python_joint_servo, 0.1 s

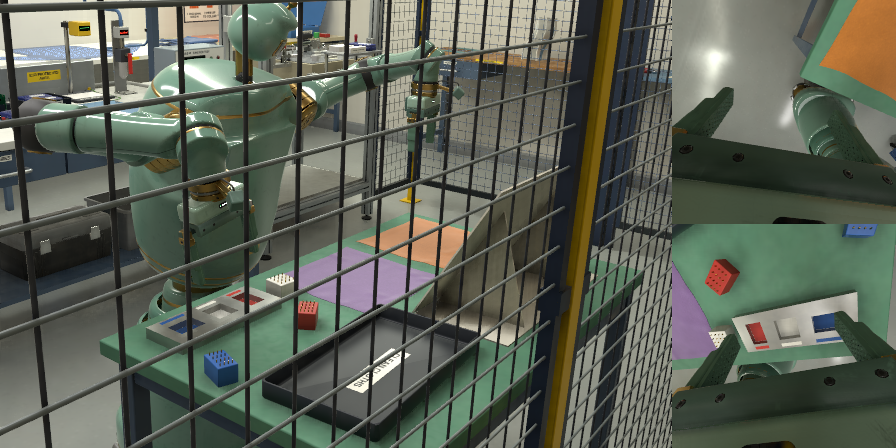R joints 42 107 -21 112 145 -98 57, 416 -459 137, 9 18 -98, -21 -96 -20, 110. L joints 163 80 -126 119 155 -130 85, 414 392 176, 0 0 -100, 0 -100 0, 110. Torso joints 178. Base. Camera 1130 -1452 615, -43 84 -32, 88 47 3
right.servo_j([0.726, 1.864, -0.368, 1.947, 2.527, -1.709, 0.988])
right.gripper.move(0.110)
left.servo_j([2.842, 1.392, -2.190, 2.084, 2.698, -2.261, 1.492])
left.gripper.move(0.110)
torso.move(0.178)
base.move(0.000, 0.000, 0.000)

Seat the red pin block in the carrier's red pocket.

right.servo_j([0.926, 1.763, -0.558, 1.932, 2.510, -1.755, 0.976])
left.servo_j([2.839, 1.391, -2.191, 2.084, 2.695, -2.258, 1.491])
